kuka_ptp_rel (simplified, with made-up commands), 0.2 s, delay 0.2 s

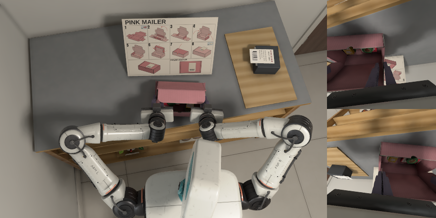R joints 145 21 -123 130 -104 68 118, 473 -103 122, 75 -8 -66, 14 99 3, 2. L joints 128 35 -109 131 -115 75 102, 489 100 123, 76 -5 -65, 3 100 -5, 18. Torso joints 205. Base. Camera 12 107 1373, 32 -2 -95, -6 -100 0

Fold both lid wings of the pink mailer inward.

R: PTP_REL {A1 -0.02, A2 -0.03, A3 -0.01, A4 0.02, A5 -0.04, A6 0.01, A7 0.07}
R: GRIP(0.2)
L: PTP_REL {A1 0.27, A2 0.68, A3 -0.06, A4 0.23, A5 6.13, A6 -0.86, A7 -2.03}
L: GRIP(17.9)
